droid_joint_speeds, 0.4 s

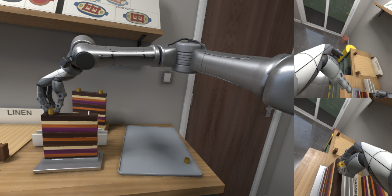R joints 93 45 -82 93 80 -52 36, 741 -28 218, -1 -1 -100, 79 62 -1, 14, tips 16 36 134, 25 68 135, 7 65 134, -11 64 131. L joints 93 82 -59 125 -108 88 -22, 574 229 371, 64 -49 -59, -36 -87 33, 104, tips 9 10 133, 25 -112 135, 7 -113 135, -11 -113 131. Torso joints 717. Base. Camera 195 89 386, 66 -72 -21, -72 -69 9

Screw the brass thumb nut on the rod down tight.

[0.13, -0.34, -0.12, -0.03, -0.54, -1.15, 2.20, 1.00, -0.001, -0.009, 0.005, 0.002, 0.004, 0.002, -0.002, 0.002, 0.002, 0.000, -0.005, 0.000, 0.00, 0.00, 0.00, 0.00, 0.00, 0.00, 0.00, 0.00, 0.000, 0.000, 0.000, 0.000, 0.000, 0.000, 0.000, 0.000, 0.000, 0.000, 0.000, 0.000, 0.001, 0.000, 0.000, 0.000]
